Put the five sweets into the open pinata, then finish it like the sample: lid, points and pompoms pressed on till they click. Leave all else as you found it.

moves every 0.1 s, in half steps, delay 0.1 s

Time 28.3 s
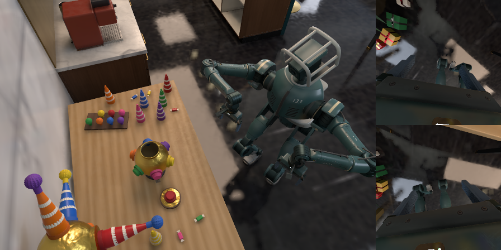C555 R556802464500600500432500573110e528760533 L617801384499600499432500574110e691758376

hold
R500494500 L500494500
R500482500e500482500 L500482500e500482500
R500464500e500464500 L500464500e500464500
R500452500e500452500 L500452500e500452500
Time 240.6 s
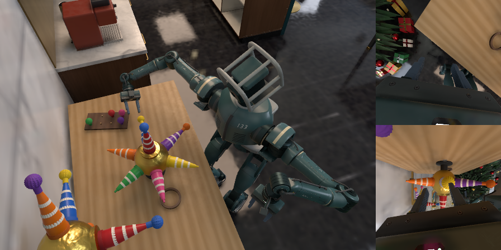C555 R417798482527537411589524538050e473755543 L567771329482597482431500572066e645750336

R403506465522484526500
R410514467530490536500
R421518473535494539500
R433522485539496541500e479478465 Le499500502
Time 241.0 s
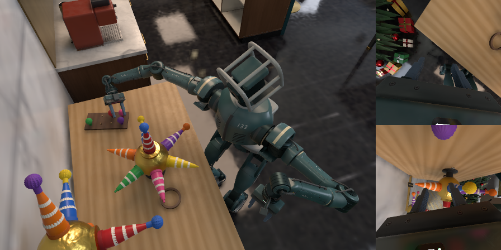C555 R398799475531552420580532551050e455756523 L567771329482597482431500572066e645750336

R439524490539498541500
R445526496539500541500
R450528499540500539500
R453526505540500539500
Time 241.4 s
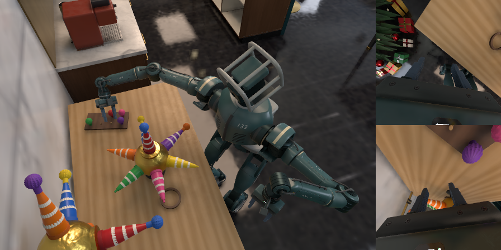C555 R385803473513578439568538562050e452752518 L567771329482597482431500572066e645750336

R455524506538500538500
R458524508538500538500
R462524510540500539500
R464522511540502539500
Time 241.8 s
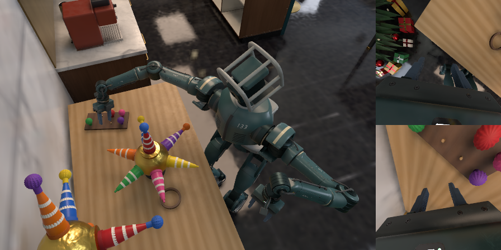C555 R376809474489592463558536573050e453750519 L567771329482597482431500572066e645750336

R465520512540502539500
R467518513540502539500
R469516514540502539500
R469514514539502536500
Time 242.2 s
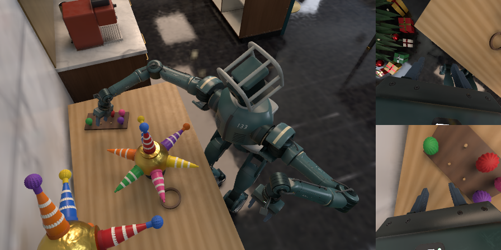C555 R368813476462592489550530582050e453750520 L567771329482597482431500572066e645750336

R470514515541502537500
R471512514541502537500e487512479
R473510515540504539500
R475508516540504539500
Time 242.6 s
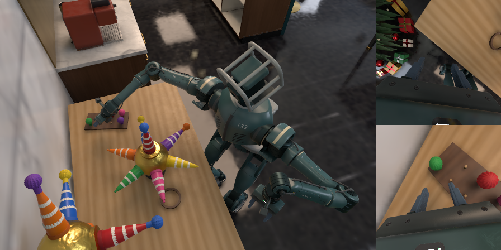C555 R362816479439578515545518588050e451750517 L567771329482597482431500572066e645750336

R476506514540504539500
R480504511537504535500
R482502511533504531500
R486502508524504523500
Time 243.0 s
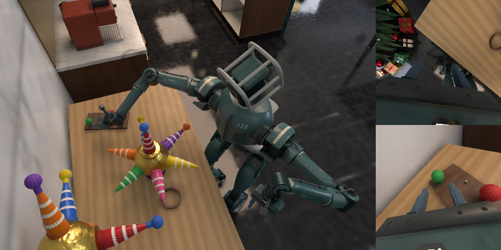C555 R358818481422553535544506590050e448754509 L567771329482597482431500572066e645750336

R491502504516502516500
R496500502
hold
R499498502500500500500
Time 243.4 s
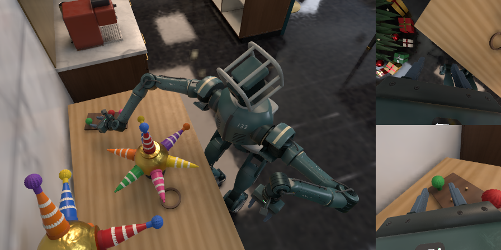C555 R356818482417538542545500589050e446756503 L567771329482597482431500572066e645750336

hold
hold
R491504504
R476510509
R462516515
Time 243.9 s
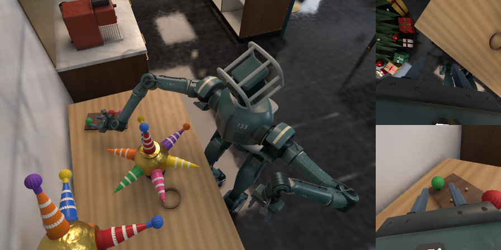C555 R355818483417537542545500589050e446756503 L567771329482597482431500572066e645750336

R453520522
R452520523
R458520522
R468514516
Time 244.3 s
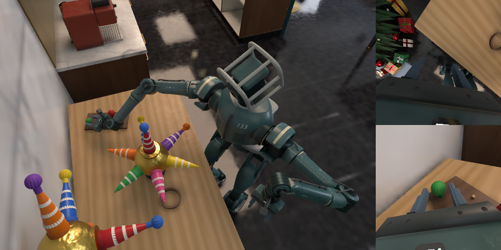C555 R346822487417538542545500589050e445761497 L567771329482597482431500572066e645750336

R481508510
hold
R499500502502500501500
R499500502502500501480
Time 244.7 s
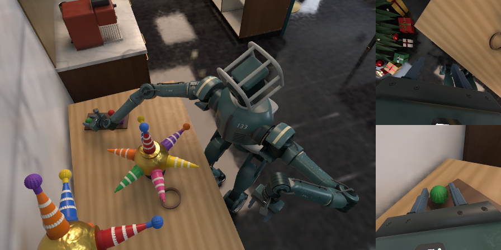C555 R341824489417538542545500589050e445764493 L567771329482597482431500572066e645750336

hold
hold
hold
hold
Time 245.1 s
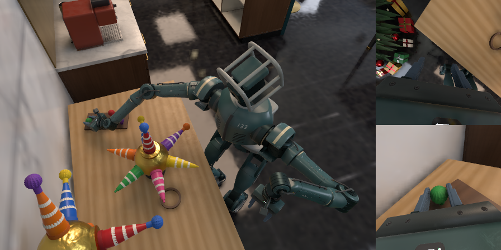C555 R341824489417537542545500589037e445764493 L567771329482597482431500572066e645750336

hold
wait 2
R500500500500500500497
hold
hold
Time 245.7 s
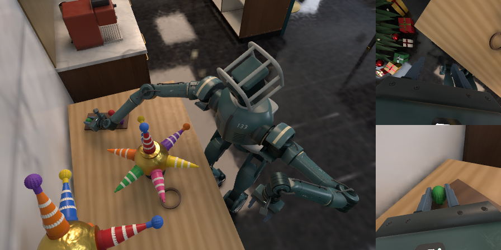C555 R341824489417537542545500589031e445764493 L567771329482597482431500572066e645750336

hold
R500498500
R500486500500500500497
R500466500
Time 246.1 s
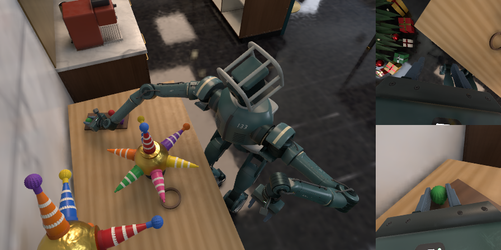C555 R341824489417537542545500589035e445764493 L567771329482597482431500572066e645750336

R502434501
R500408500498500499507
R500394500500500500507e508444539 Le500500500
R500390500500500500507
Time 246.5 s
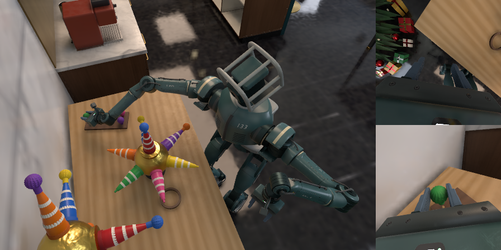C555 R341809489417538542545500589038e445757499 L567771329482597482431500572066e645750336

R503392495
R506394485
R516400468500502500507
R525406452
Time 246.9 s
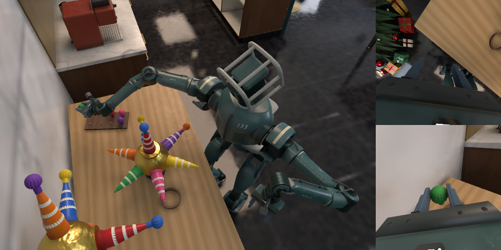C555 R342787487417538542545500589038e447748506 L567771329482597482431500572066e645750336

R532412440
R535418435
R536422429
R537426427e499462469
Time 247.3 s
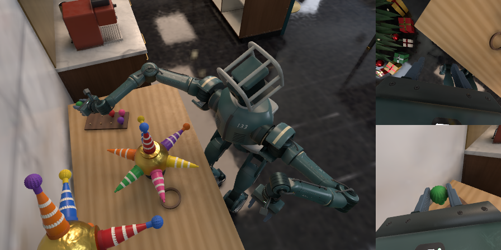C555 R349768475418537542546500589038e448741506 L567771329482597482431500572066e645750336

R539430423
R543434421
R544438419
R543440416499498497500
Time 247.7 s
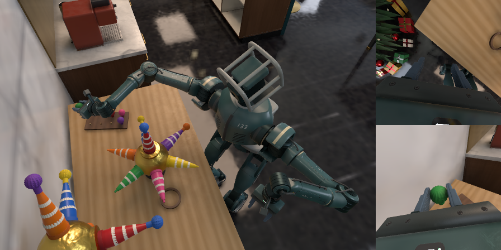C555 R358754459418537542546499589038e447734498 L567771329482597482431500572066e645750336

R545446413502494488500
R546450411507490479500
R548456412512486470500
R549462410514480464500
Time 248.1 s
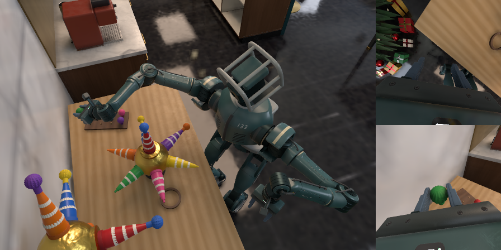C555 R368743441420544540541492591038e448727487 L567771329482597482431500572066e645750336

R551468407516474461500
R552474405518470460500
R553480404518466464500
R554486402518464469500
